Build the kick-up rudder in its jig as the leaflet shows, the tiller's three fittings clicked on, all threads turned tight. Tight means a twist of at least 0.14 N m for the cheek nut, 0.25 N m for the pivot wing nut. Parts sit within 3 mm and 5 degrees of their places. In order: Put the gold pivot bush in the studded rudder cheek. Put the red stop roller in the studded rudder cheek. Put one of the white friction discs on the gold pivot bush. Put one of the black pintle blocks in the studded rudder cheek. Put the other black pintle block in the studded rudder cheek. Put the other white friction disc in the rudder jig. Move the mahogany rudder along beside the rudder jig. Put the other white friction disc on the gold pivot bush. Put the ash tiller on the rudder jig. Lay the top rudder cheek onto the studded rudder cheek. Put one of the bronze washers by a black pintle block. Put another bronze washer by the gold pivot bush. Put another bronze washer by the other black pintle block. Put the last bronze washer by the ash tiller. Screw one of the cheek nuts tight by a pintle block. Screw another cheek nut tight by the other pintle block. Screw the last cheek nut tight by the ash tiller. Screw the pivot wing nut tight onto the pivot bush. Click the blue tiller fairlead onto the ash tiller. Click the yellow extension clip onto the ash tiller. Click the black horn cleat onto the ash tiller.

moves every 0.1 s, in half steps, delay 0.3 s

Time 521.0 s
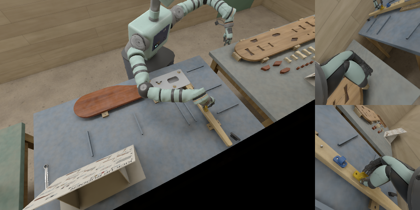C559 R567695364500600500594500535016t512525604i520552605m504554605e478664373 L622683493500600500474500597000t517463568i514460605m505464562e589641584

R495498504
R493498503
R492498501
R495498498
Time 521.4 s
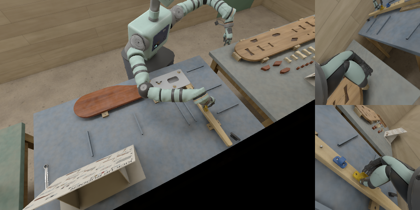C559 R567695364500600500594500535016t512524604i522551605m504553605e477664373 L622683493500600500474500597000t517463568i514460605m505464562e589641583

R497498499
R500498500t505528489i495481492
R500502500
R498506501
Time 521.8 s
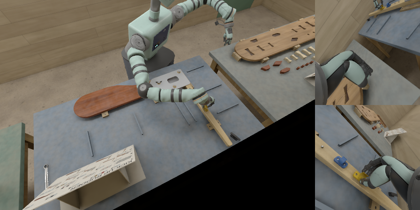C559 R567695364500600500594500535016t512524604i522551605m504553605e477664373 L622684493500600500474500597000t517463568i514460605m505464562e589641584

R498506501t506528489i492481491
R502506499t506525489i496496498m500486494
hold
Ri499500500
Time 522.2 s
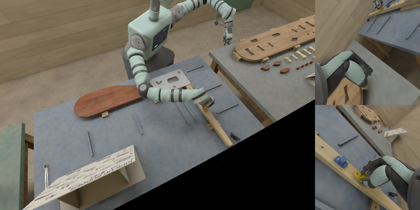C559 R567696364500600500594500535008t512527604i520539601m504556605e477664373 L622683493500600500474500597000t517463568i514460605m505464562e589641583

Rt507526488m501485493
R500502500t507528487m501484493
R500498500
Ri499497499
